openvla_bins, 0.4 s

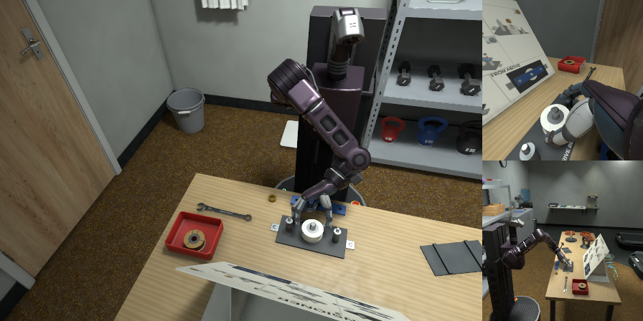R 187 163 834, -5 100 8, -99 -6 14, 65, tips 12 0 104, 20 78 106, 5 79 105, -8 34 55, -18 33 49. Base. Camera 771, -8 -70 -71

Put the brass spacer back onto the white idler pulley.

124 107 130 145 93 109 207 128 128 128 128 128 128 128 127 128 128 128 128 128 128 128 128 128 128
